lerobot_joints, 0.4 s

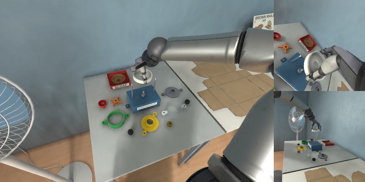R joints 157 45 21 109 -81 -41 48, 526 -216 201, 0 0 -100, 100 -1 0, 80, tips 12 -8 104, 18 84 106, 3 85 105, -10 83 102. Torso joints 629. Base. Head -22 48. Camera 123 -32 581, 62 -26 -74, -38 -92 0
{"j1.pos": 157.1, "j2.pos": 45.0, "j3.pos": 21.1, "j4.pos": 109.5, "j5.pos": -81.1, "j6.pos": -40.7, "j7.pos": 47.7, "grip.pos": 99, "thumb_x.pos": 11.8, "thumb_y.pos": -8.2, "thumb_z.pos": 103.9, "index_x.pos": 18.0, "index_y.pos": 83.9, "index_z.pos": 105.6, "middle_x.pos": 3.3, "middle_y.pos": 85.2, "middle_z.pos": 105.4, "ring_x.pos": -10.4, "ring_y.pos": 82.9, "ring_z.pos": 102.1, "t1.pos": 628.9, "forward.pos": 0.0, "left.pos": 0.0, "turn_left.pos": 0.0, "pan.pos": -22.4, "tilt.pos": 47.7}

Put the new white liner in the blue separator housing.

{"j1.pos": 157.2, "j2.pos": 45.0, "j3.pos": 21.1, "j4.pos": 109.5, "j5.pos": -81.1, "j6.pos": -40.8, "j7.pos": 47.8, "grip.pos": 81, "thumb_x.pos": 10.8, "thumb_y.pos": 14.8, "thumb_z.pos": 106.9, "index_x.pos": 16.8, "index_y.pos": 72.8, "index_z.pos": 107.6, "middle_x.pos": 3.2, "middle_y.pos": 76.4, "middle_z.pos": 105.2, "ring_x.pos": -9.6, "ring_y.pos": 78.2, "ring_z.pos": 102.8, "t1.pos": 628.9, "forward.pos": 1.3, "left.pos": 3.3, "turn_left.pos": -2.5, "pan.pos": -22.2, "tilt.pos": 47.7}
